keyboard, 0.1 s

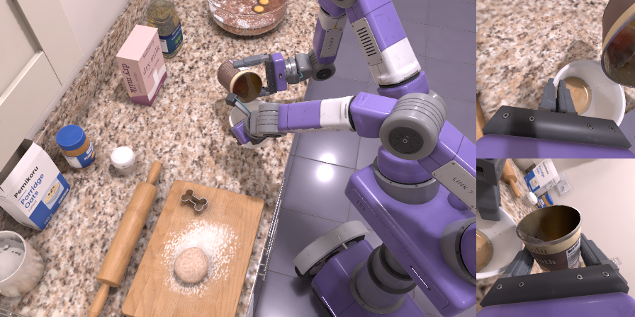R -5 814 804, -98 11 -15, -15 -94 31, 83. L -18 895 691, -38 79 48, 75 -4 66, 9. Camera 967, -1 83 56, 100 1 0

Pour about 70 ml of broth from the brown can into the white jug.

R> f1 x10 L> x9
